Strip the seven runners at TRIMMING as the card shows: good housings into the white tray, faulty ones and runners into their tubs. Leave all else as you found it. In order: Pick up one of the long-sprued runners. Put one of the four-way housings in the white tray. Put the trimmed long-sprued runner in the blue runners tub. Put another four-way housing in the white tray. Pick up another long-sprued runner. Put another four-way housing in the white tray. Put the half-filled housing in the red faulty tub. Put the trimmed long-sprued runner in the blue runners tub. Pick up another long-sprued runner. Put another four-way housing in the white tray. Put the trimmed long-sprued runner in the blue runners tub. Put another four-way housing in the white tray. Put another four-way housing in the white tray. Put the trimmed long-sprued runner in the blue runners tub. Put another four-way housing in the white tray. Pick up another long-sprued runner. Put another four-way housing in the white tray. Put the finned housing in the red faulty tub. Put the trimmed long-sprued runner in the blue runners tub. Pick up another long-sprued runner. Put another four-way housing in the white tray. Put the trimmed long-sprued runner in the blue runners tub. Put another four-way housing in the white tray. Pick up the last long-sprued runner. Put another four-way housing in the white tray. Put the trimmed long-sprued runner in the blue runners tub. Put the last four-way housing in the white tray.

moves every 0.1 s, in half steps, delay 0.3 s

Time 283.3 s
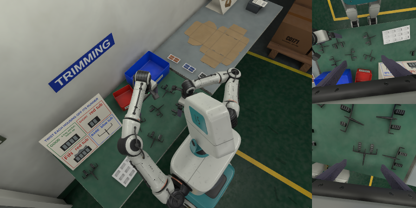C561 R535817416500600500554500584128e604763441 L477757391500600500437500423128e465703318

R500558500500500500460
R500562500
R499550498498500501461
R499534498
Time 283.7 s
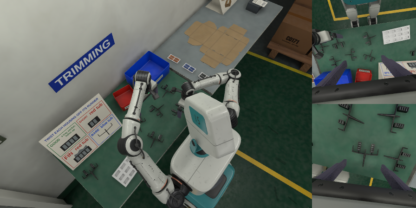C561 R535823416500600500555500584122e605765441 L477757391500600500437500423128e465703318

R500516500
R500504500
hold
hold
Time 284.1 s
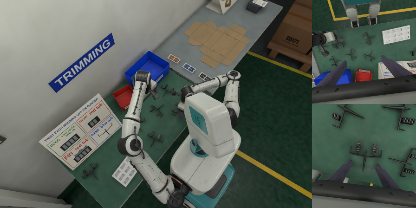C561 R534833416500600499555501584078e606768440 L477757391500600500437500423128e465703318

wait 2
R500500500500500500460 L500500500500500500460
R500500500500500500460 L500500500500500500460
R500500500500500500460 L500500500500500500460
hold
L500500500500500500460
L500500500500500500460
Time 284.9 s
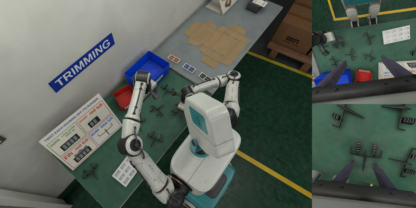C561 R534833416500600499555501584072e606768439 L477757391500600500437500423125e465703318

R500500500500500500460 L500500500500500500460
R500500500500500500464 L500500500500500500460
L500500500500500500460
L500500500500500500460
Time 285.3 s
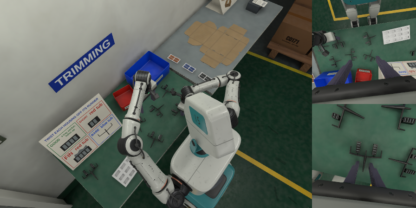C561 R535833416500600499555501584032e606768439 L477757391500600500437500423088e465703318

hold
hold
R500488500 L496510493501494497500
R499462498 L488526482503484494500
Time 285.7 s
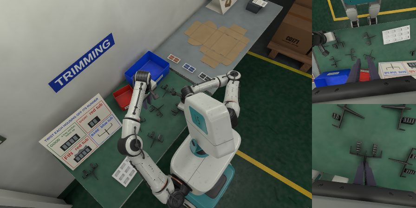C561 R534833416500600499555501584006e606768439 L477757391500600500437500423023e465703318

R485454490500494500500 L477544467504474491500
R463468475500484500500 L470560455504466486500
R443484458500474500500 L467568449504460482500e435518428
R427492447502466499500 L467570448503458480500e441522425
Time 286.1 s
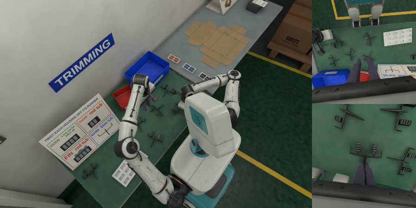C561 R534828415499600499554501584006e606767440 L475761388503600502443503418023e461704315

R419496440500462500500 L467568448503458480500e448528426
R415496437500462500500e380500498 L467570449501460481500e451534429
R415496437501462502500e385484490 L467570449500460479500e458538432
R416494439499462503500e391474485 L467570448497460479500e462540432
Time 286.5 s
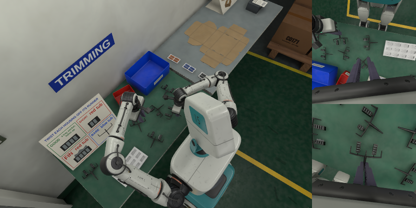C561 R521824405500600500535500594006e588771442 L468776377514599507472511405023e448708300

R416496439498462501500e397480475 L467570448496460480500e469544435
R416496439498462501500e400488464 L467570449496462480500e472544438
R416496439499462503500 L465570449495462478500e478544439
R416496439499462503500 L466568450495462478500
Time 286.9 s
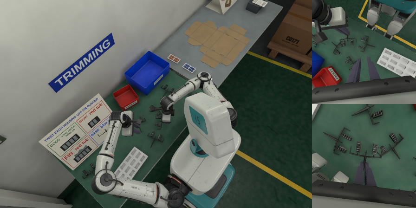C561 R502823392501600500506500600006e562770440 L460792366527595513504512401023e438716284

R416496439499462503500 L476562456494466481500
R417494441499464503500 L487552468493474483500
R431496449499468503500 L504538486496482489500e491534484
R447498463499476503500 L523524504497492495500e493526499
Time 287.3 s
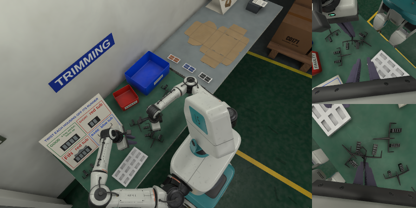C561 R484823378501600499477501597006e540767430 L453807355538591519534506406023e433726271

R467498477499486503500 L526512511499498498500
L516504507
R497500499
hold
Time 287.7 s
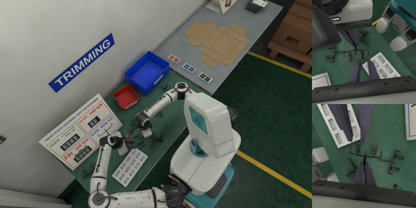C561 R470822368501600499457501590006e526765418 L455815353542588521545500410023e431733266

hold
R500500500 L505512504
L511522508499500503500
L511522508
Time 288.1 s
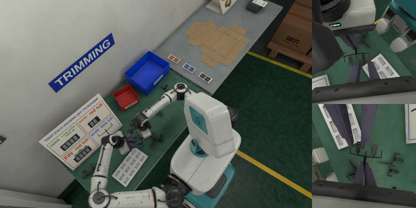C561 R469822368500600499456501590006e525765417 L457815353542588521545500411023e431734267

L507516505
L504510503
hold
hold
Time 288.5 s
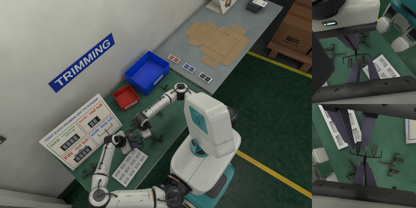C561 R469822368500600499456501590006e525765417 L458819355541589520545500410023e431734269

hold
L500500500500500500477
hold
hold
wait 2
